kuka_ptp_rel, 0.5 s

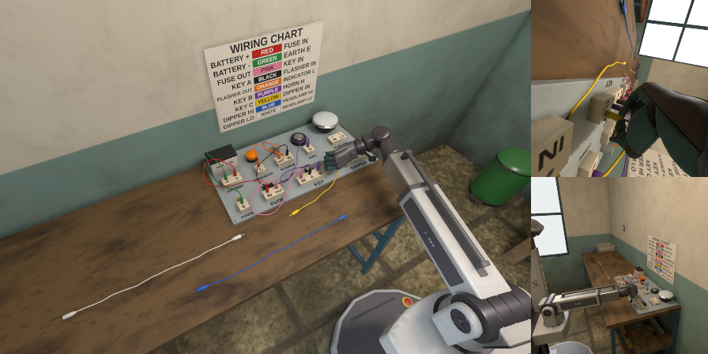R joints 9 97 112 64 -89 -150, 698 92 62, 70 48 -53, -56 83 0, 0, tips 14 39 104, 20 53 101, 7 32 70, -8 29 65, -16 31 57. Torso joints 405. Base. Camera 97 568 841, 61 -23 -76, -38 -92 -3

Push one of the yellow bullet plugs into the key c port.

PTP_REL {A1 -0.06, A2 -0.60, A3 1.0, A4 -0.01, A5 0.29, A6 -0.45}
SET_index({index_x -0.5, index_y 0.7, index_z 1.4})
